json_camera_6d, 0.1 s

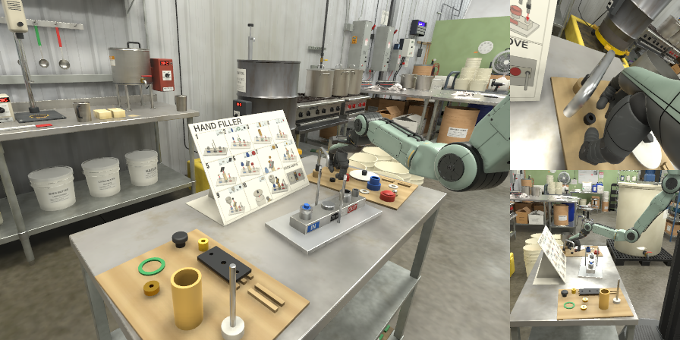R 303 21 1091, -6 92 38, -13 -39 91, 23, tips 22 27 129, 22 85 130, 8 53 89, -13 48 80. Base. Camera 437, 3 -93 -36
{"arm": {"position": [0.303, 0.021, 1.091], "rotation": [-0.989, -0.008, -0.146, -0.131, -0.389, 0.912], "gripper": 0.023, "thumb": [0.022, 0.027, 0.129], "index": [0.022, 0.085, 0.130], "middle": [0.008, 0.053, 0.089], "ring": [-0.013, 0.048, 0.080]}, "base": [0.000, 0.000, 0.000]}

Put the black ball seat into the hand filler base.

{"arm": {"position": [0.303, 0.022, 1.101], "rotation": [-0.988, 0.014, -0.156, -0.149, -0.397, 0.906], "gripper": 0.022, "thumb": [0.022, 0.027, 0.129], "index": [0.022, 0.083, 0.130], "middle": [0.008, 0.053, 0.088], "ring": [-0.013, 0.048, 0.079]}, "base": [0.000, 0.000, 0.000]}
